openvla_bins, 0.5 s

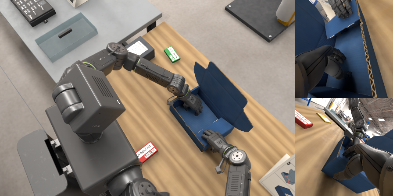R 267 199 1188, -11 21 97, -51 -85 12, 58, tips 13 4 105, 18 75 106, 4 76 106, -10 75 102, -23 77 91. L 214 64 1317, 4 44 90, -89 -40 23, 37, tips 13 -16 105, 18 -67 106, 3 -63 105, -10 -63 102, -23 -65 92. Base. Camera 2034, -4 -44 -90

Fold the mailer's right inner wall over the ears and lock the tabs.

132 139 139 103 143 119 183 128 128 128 128 128 128 127 127 128 128 128 128 128 128 128 128 128 128 128 128 128 70 130 123 127 127 135 128 128 129 127 128 128 128 128 128 128 128 128 128
